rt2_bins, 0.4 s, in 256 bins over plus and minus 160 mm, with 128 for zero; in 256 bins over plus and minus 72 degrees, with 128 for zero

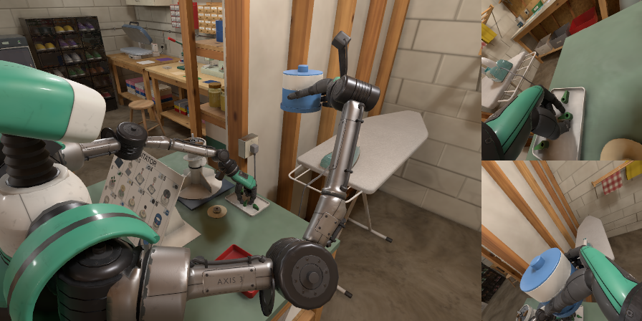R 624 -152 523, 8 93 -37, 100 -9 -1, 91, tips 15 -11 123, 20 96 126, 3 95 126, -13 93 122, -28 94 107. L 650 85 19, -1 0 -100, -59 80 0, 8, tips 15 -30 124, 16 -63 125, 6 -44 74, -10 -40 66, -21 -39 59. Base. Camera -12 -542 738, 61 61 -50, 71 -71 0

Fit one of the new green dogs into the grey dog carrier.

0 128 128 128 128 128 128 53 128 128 128 128 128 128 128 128 128 128 128 128 128 128 128 128 128 128 128 128 128 254 128 123 128 128 133 128 128 128 128 128 128 128 128 128 128 128 128 128
